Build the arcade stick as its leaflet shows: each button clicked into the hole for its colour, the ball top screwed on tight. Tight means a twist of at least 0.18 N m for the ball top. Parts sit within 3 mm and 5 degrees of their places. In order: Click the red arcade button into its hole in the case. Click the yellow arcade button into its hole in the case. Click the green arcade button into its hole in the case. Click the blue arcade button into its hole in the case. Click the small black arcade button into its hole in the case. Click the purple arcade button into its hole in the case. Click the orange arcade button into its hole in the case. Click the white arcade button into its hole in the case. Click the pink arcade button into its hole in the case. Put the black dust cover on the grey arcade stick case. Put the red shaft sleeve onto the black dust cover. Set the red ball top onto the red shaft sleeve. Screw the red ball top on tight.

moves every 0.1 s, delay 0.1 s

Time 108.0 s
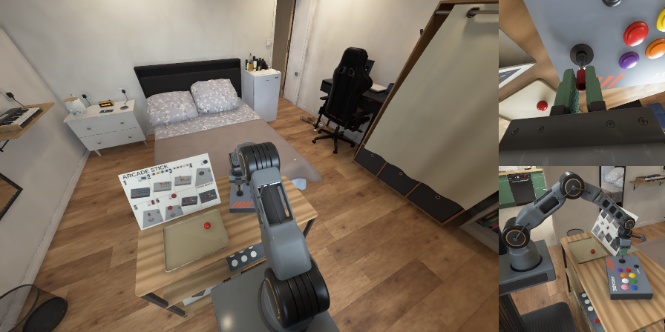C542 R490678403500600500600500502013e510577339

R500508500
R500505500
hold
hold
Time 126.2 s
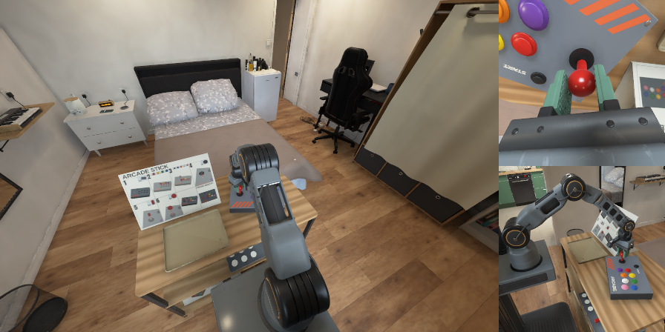C542 R490680402500600500415500447032e510578339

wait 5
R500498500
hold
hold
R500498500500500500510
hold
hold
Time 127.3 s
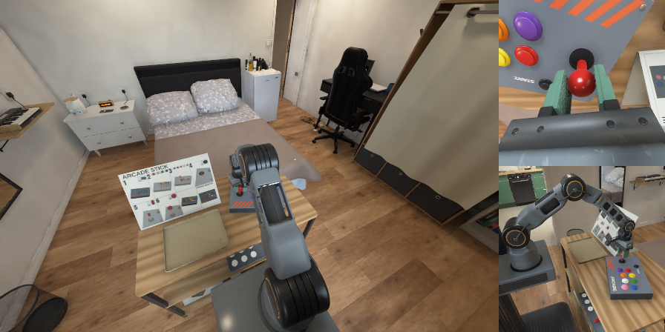C542 R490680402500600500413500451032e510578339

hold
hold
hold
R500501499500487500500
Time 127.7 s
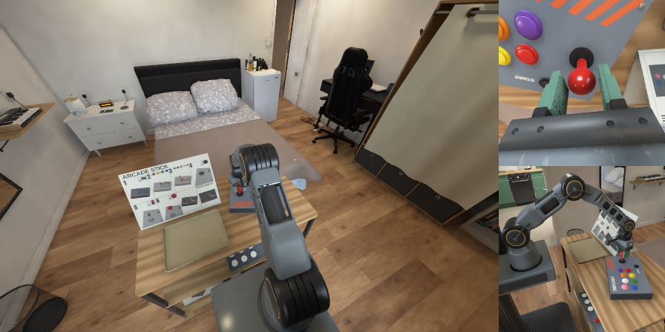C542 R490680403500600500413500451042e510578339

R500500499500465500500
R500500500500449500500
R500500500500444500500
R500500500499442501500
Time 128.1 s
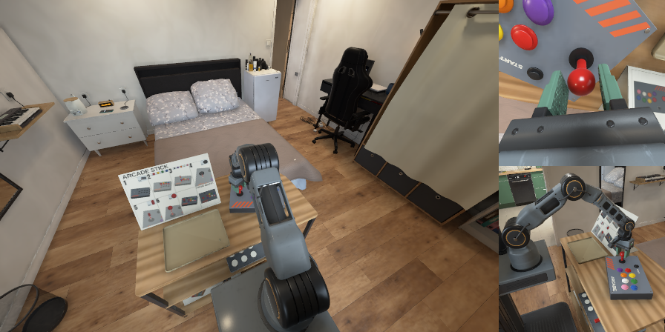C542 R490680402500600500449500414042e509578339

R500500500499442501500
R501500500500442501500
R501500500500442500500
R500500500500443500500
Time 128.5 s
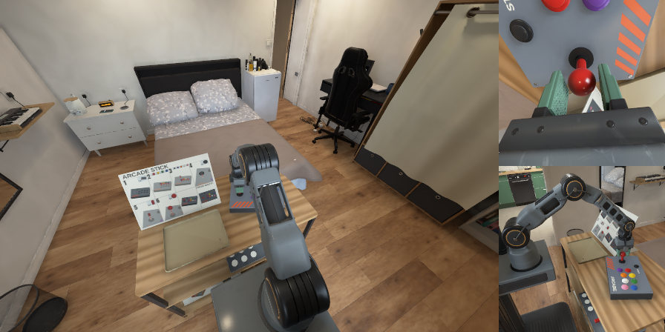C542 R490680402500600500520500402042e510578339

R499500500500442501500
R500500500500442501500
R501500500500442500500
R500500500500442500500
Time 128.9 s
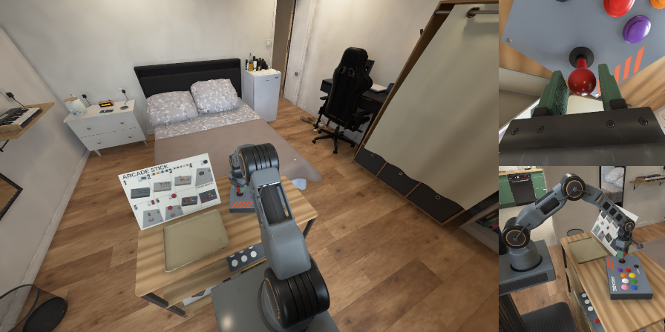C542 R490680402500600500591500459042e510578339

R500500500499442501500
R500500500499443501500
R500500500500443500500
R500500500500443500500
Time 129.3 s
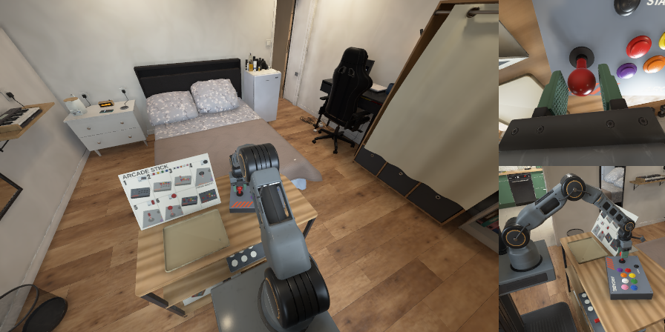C542 R490680402500600500592500539042e509578339

R500500500500442501500
R501500500500442501500
R500500500500442500500
R500500500500442500500
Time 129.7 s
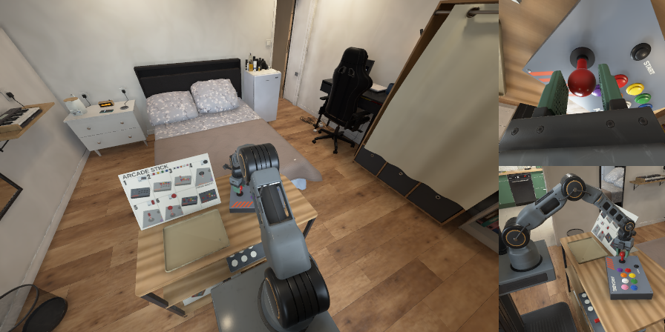C542 R490680402500600500542500591042e510578339

R500500500500442501500
R501500500500442501500
R500500500500442500500
R500500500500442500500
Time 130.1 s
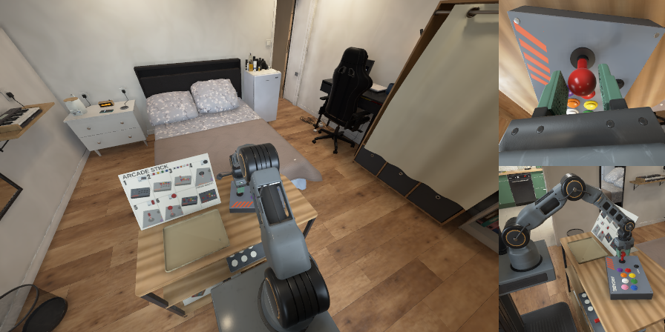C542 R490680402500600500461500592042e510578339

R500500500500442501500
R500500500500443501500
R500500500500443500500
R500500500500455500500
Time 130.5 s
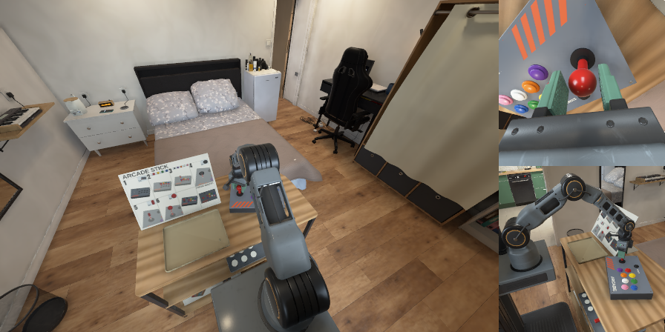C542 R490680402500600500403500523042e510578339

R500500500500476500500
hold
hold
hold
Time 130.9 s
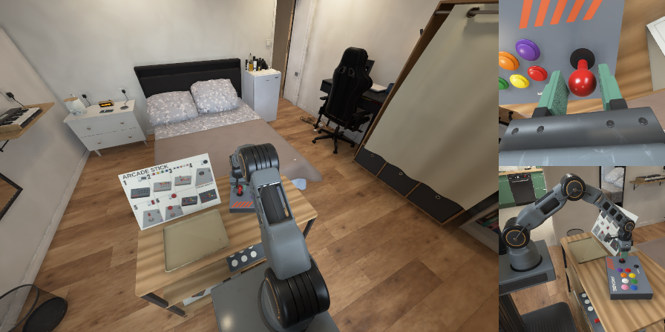C542 R490680402500600500400500491042e510578339

hold
hold
R501501500
hold
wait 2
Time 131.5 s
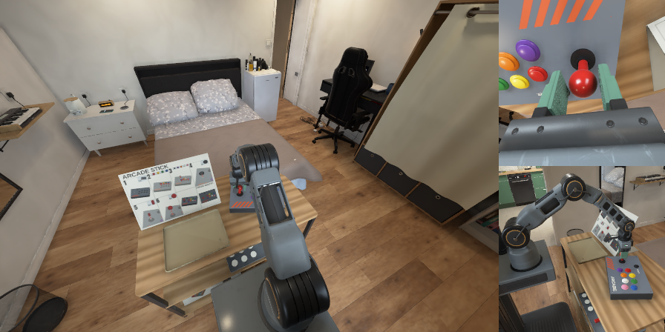C542 R490680402500600500400500492042e510578339

R500499500500500500460
R500499500500500500460
R500500500500500500460
hold
hold
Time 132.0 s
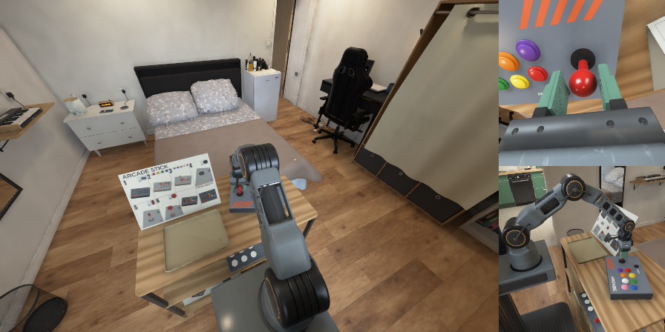C542 R490680402500600500400500492034e510578339

R501500500500500500466
R501500500500504500500
R501500500500523500500
R501500500500544500500
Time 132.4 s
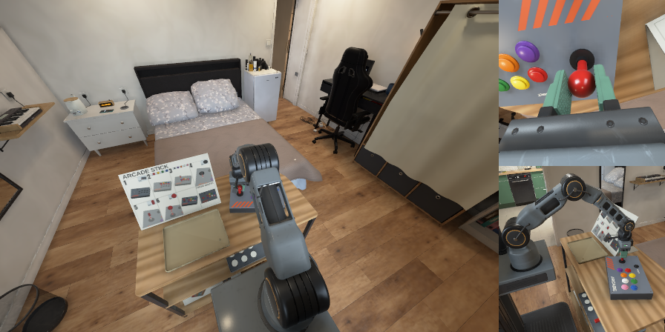C542 R490680402500600500400500505032e510578339

R501500500500556500500
R501500500500559499500
R501500500500558499500
R501500500500558499500
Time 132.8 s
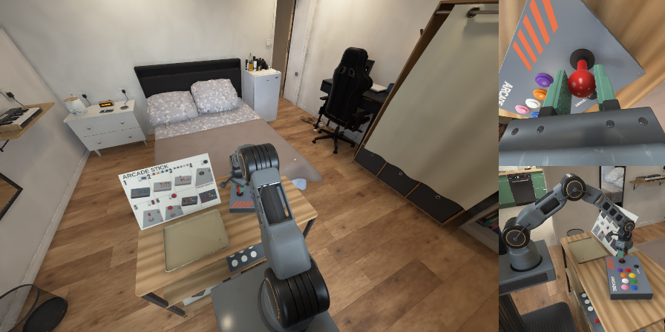C542 R490680402499600500427499568032e510578339

R501500500500558499500
R501500500500559499500
R501500500499558499500
R502499500499558499500
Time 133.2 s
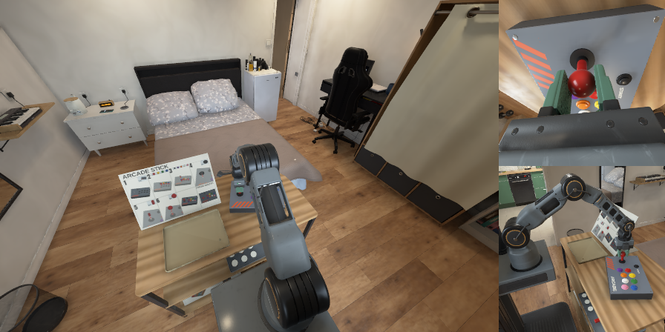C542 R490680403499600501513499599032e510578339

R502499500499558499500
R502499500499558499500
R501499500499558499500
R501499500500558499500
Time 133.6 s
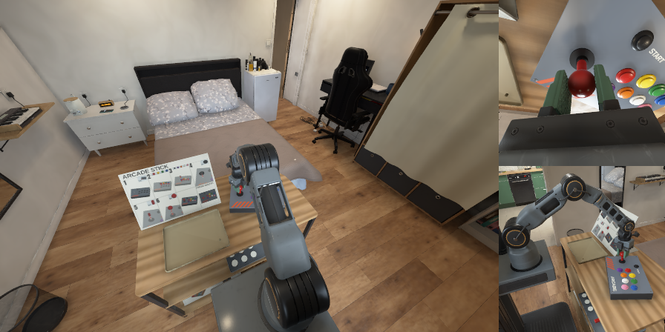C542 R490680403500600500582500557032e510578339

R501499500500558500500
R501499500500558499500
R501499500500558499500
R501499500500558499500
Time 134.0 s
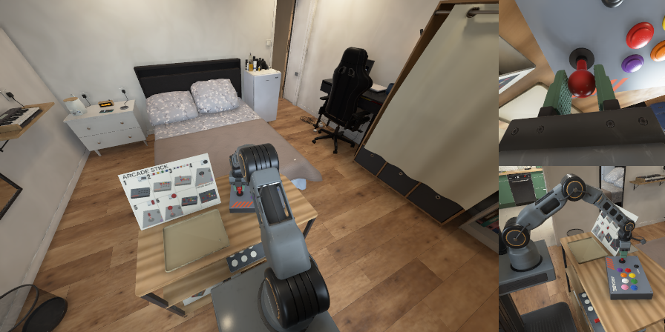C542 R490680403500600500599500488032e510578339

R501499500500558499500
R501499500500558499500
R501499500500557499500
R501499500500557498500
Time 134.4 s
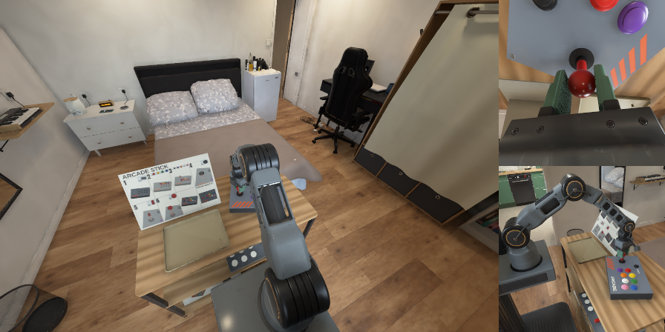C542 R490680403499600500549501413032e510578339

R501499500499558498500
R501499500499558499500
R501499500499558499500
R501499500500558499500
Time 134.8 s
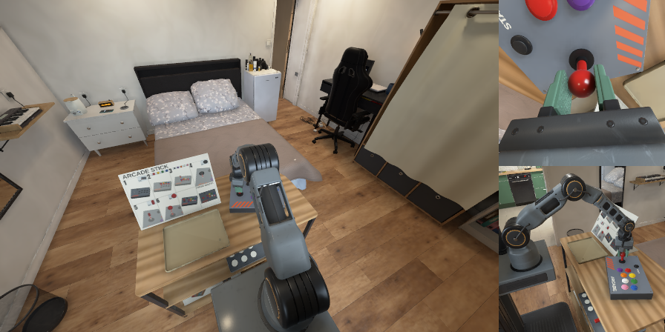C542 R490681402500600500468500405032e510578339

R500499500500558499500
R500499500500555500500
R501499500500534500500
R501499500500513500500
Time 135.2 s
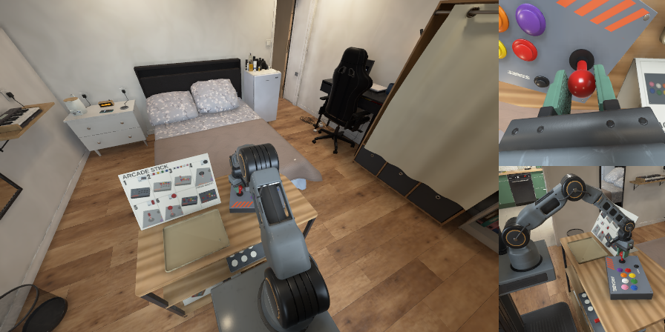C542 R490681402500600500415500447032e510578339

hold
hold
R501499500500499500510
hold
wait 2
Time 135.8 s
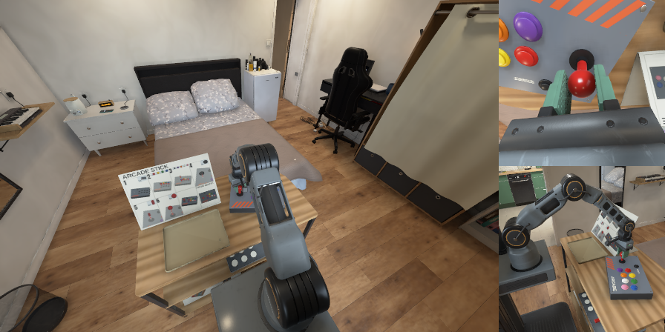C542 R490681402500600500413500451035e510578339

hold
hold
R500500500500496500500
R500500500500477500500
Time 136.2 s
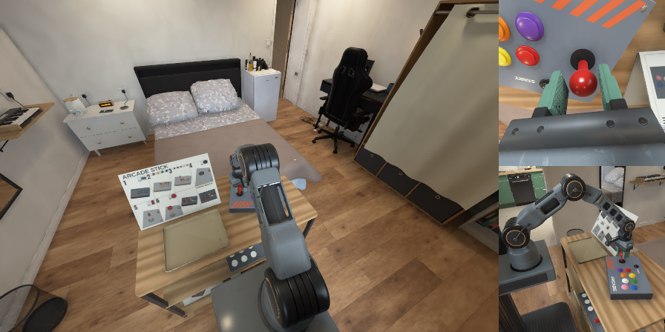C542 R490680402500600500413500450042e510578339

R499500500500456500500
R499500500500445500500
R500500500500442501500
R501500500499442501500
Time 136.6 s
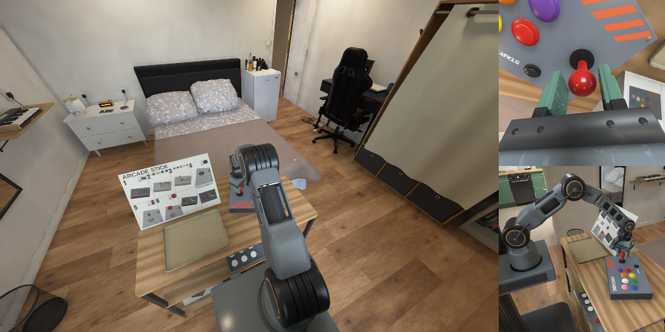C542 R490680402500600500459500409042e510578339

R501500500500442500500
R500500500500443500500
R499500500500442501500
R500500500499443501500
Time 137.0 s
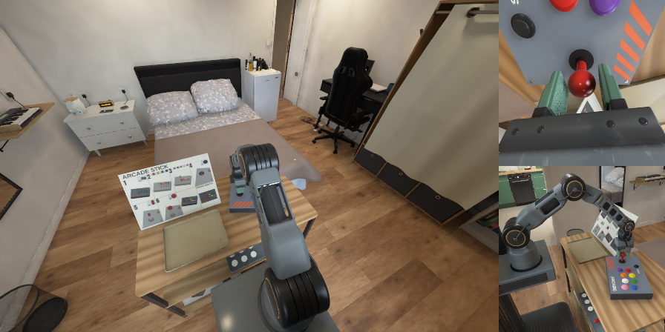C542 R490680402500600500531500405042e510578339

R500500500500442500500
R500500500500442500500
R500500500500442501500
R500500500499442501500
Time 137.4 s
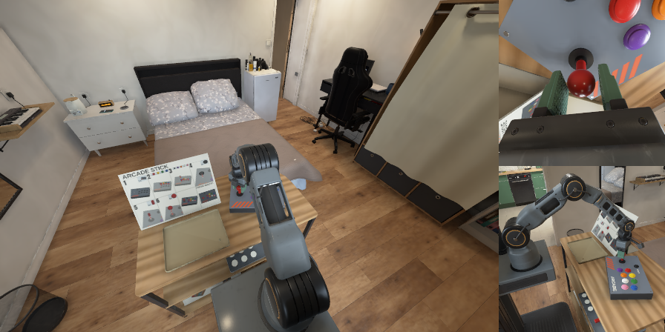C542 R490680402500600500591500458042e510578339

R500500500500443500500
R500500500500442500500
R500500500500442501500
R500500500500442501500
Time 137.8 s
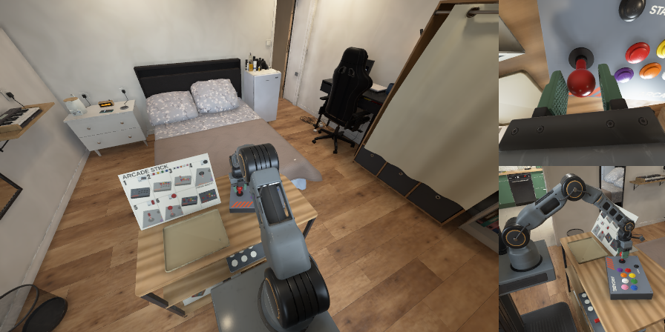C542 R490680402500600500587500550042e510578339

R500500500500443500500
R500500500500442500500
R500500500500443500500
R501500500500442501500
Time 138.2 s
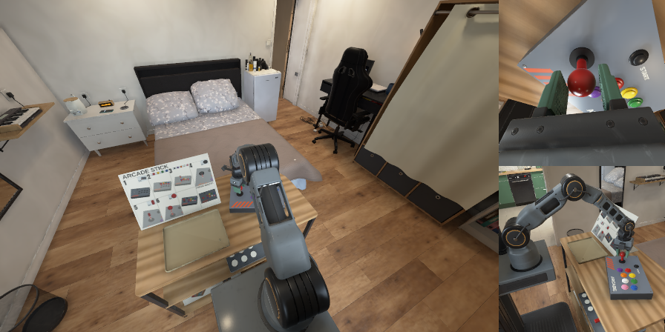C542 R490680402500600500522500598042e510578339

R500500500500443501500
R500500500500443500500
R500500500500442500500
R500500500500442500500
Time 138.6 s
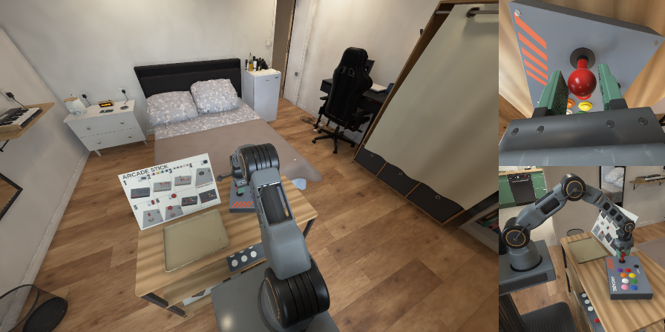C542 R490681402500600500443500582042e510578339

R500500500500442501500
R500500500500442501500
R500500500500446500500
R500500500500465500500
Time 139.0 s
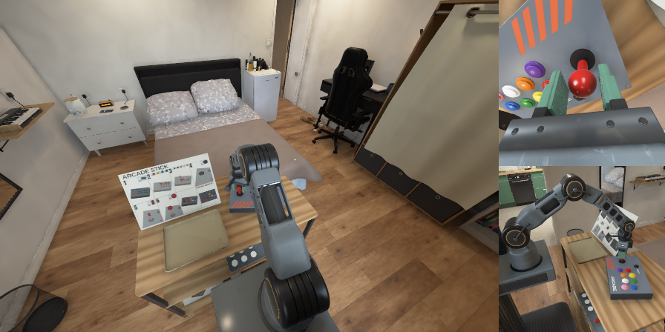C542 R490681402500600500401500512042e510578339

R500500500
hold
hold
R500500500500500500460
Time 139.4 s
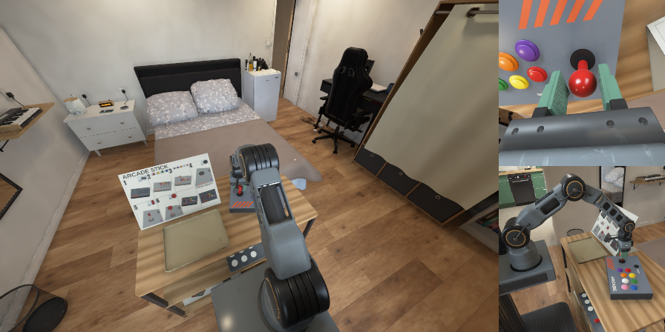C542 R490681402500600500400500492042e510578340

R500500500500500500460
R500500500500500500460
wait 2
R501500500500500500464
hold
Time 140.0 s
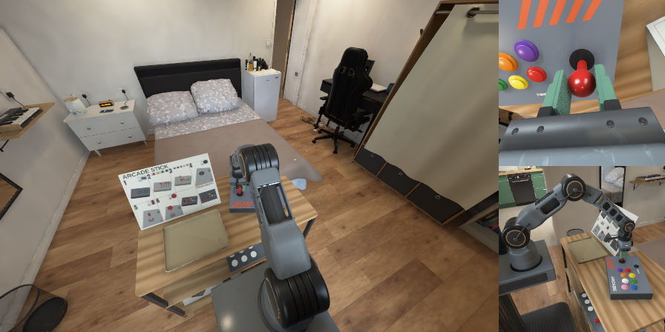C542 R490681402500600500400500492033e510578340

hold
R501500500500504500500
R501500500500523499500
R501500500500545499500
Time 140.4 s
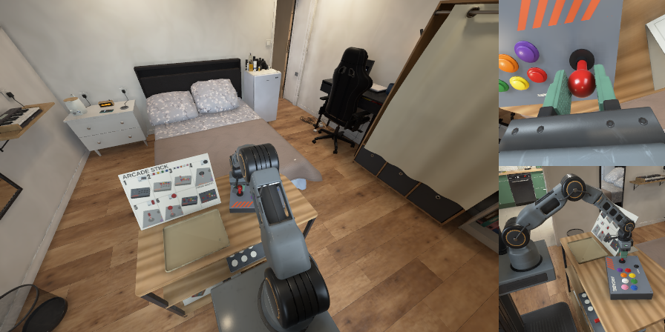C542 R490681402500600500400500497033e510578340

R501500500500556499500
R501500500500557499500
R501500500500558499500
R501499500500558499500
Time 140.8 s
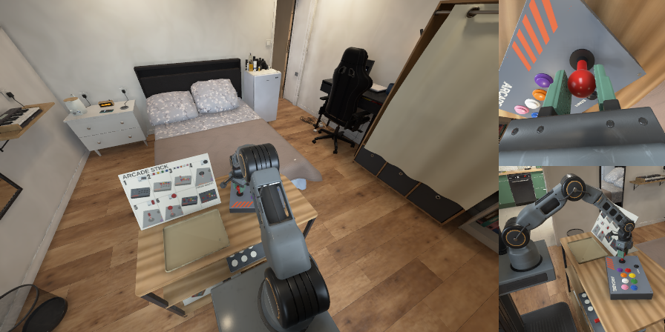C542 R490681403499600500435499576033e510578339

R501499500499558499500
R501499500499558499500
R501499500499558499500
R501499500499558499500
